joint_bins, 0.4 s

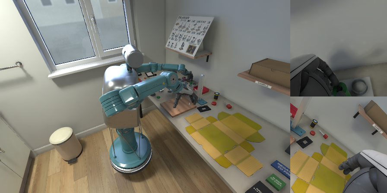R joints 58 132 -19 132 118 -56 23, 378 -386 1043, 0 0 -100, 100 0 0, 96, tips 15 -12 123, 21 106 124, 4 106 125. L joints 95 20 -82 50 45 -60 85, 790 212 800, 21 -23 -95, -77 -63 -2, 7, tips 19 -31 103, 18 -63 105, 6 -44 74. Torso joints 156. Base. Camera 49 -941 1541, 15 81 -57, 97 -25 -9

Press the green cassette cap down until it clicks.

129 128 128 128 129 128 128 255 128 128 128 128 128 128 128 128 128 128 129 128 130 127 127 129 0 129 123 126 129 133 126 128 128 124 128 128 128 128
